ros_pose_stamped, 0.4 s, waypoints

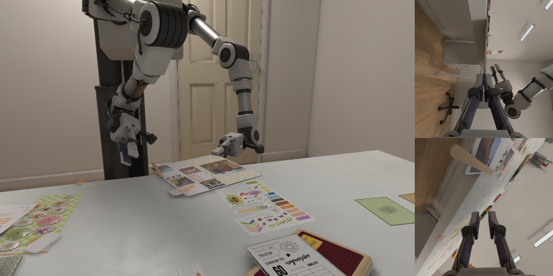R 343 -452 55, 67 -61 -41, 64 21 74, 17. L 459 -194 1, -9 -100 -4, 0 -4 100, 1. Camera 851 -975 291, -46 85 -26, 88 48 0
right_pose: {position: {x: 0.3432, y: -0.4522, z: 0.0553}, orientation: {x: 0.625, y: 0.562, z: 0.055, w: 0.539}}
right_gripper: {position: 0.0170}
left_pose: {position: {x: 0.4587, y: -0.1941, z: 0.0014}, orientation: {x: 0.719, y: -0.031, z: -0.030, w: 0.694}}
left_gripper: {position: 0.0007}

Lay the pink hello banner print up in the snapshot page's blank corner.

right_pose: {position: {x: 0.2862, y: -0.4839, z: 0.0431}, orientation: {x: 0.727, y: 0.450, z: 0.073, w: 0.513}}
right_gripper: {position: 0.0232}
left_pose: {position: {x: 0.4588, y: -0.1942, z: 0.0011}, orientation: {x: 0.720, y: -0.031, z: -0.030, w: 0.693}}
left_gripper: {position: 0.0000}
